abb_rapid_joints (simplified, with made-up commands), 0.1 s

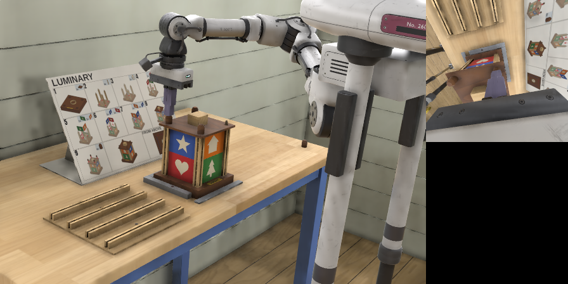R joints 41 109 -81 111 -69 91 -25, 662 137 1049, 1 1 -100, 99 12 1, 0. Torso joints 644. Base. Camera -470 1175 1509, 64 -69 -33, -71 -70 7
MoveAbsJ [41.1,109.3,-80.7,111.0,-69.1,90.6,-25.4], v10, fine, tool0;
g_MoveTo 0.0;
Set_torso [644.4];
Set_base [0.0,0.0,0.0];

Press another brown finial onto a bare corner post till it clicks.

MoveAbsJ [41.0,109.2,-81.1,110.7,-69.0,90.7,-25.7], v40, fine, tool0;
Set_torso [642.9];
Set_base [0.2,-0.2,0.0];
